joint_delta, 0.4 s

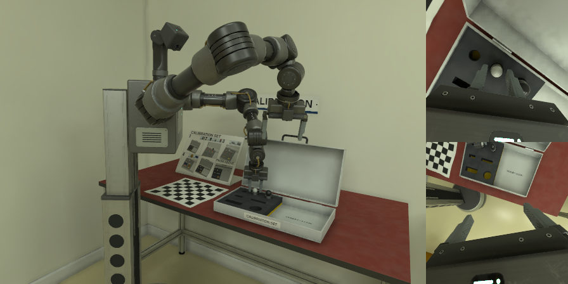R joints 127 48 -109 107 -72 34 70, 500 -275 401, 3 34 -94, 100 -9 0, 110. L joints 94 -5 -130 89 -67 1 -99, 496 106 72, 7 30 -95, 97 -23 0, 40. Torso joints 801. Base. Camera 231 -1227 553, 4 98 -19, 100 -3 3

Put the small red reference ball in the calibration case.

R500499500500500500501500 L597545563579455570534508
